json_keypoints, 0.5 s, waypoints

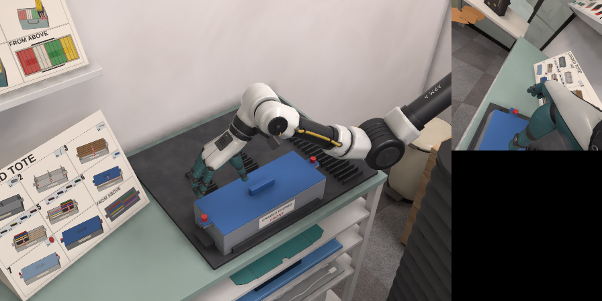R 624 -228 228, 0 0 -100, 99 17 0, 96, tips 15 -12 123, 21 106 124, 4 106 126, -12 107 122, -28 104 102. Base. Camera 835 608 1106, -19 -72 -67, -96 26 -1
{"arm": {"points": [624.3, -227.7, 348.1, 567.0, -237.5, 228.2, 681.4, -218.0, 228.1], "thumb": [15.5, -12.3, 123.0], "index": [21.0, 105.6, 124.2], "middle": [3.7, 105.9, 125.5], "ring": [-12.5, 106.8, 121.5], "little": [-28.2, 104.4, 102.2]}, "base": [0.0, 0.0, 0.000]}

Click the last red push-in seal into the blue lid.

{"done": true}
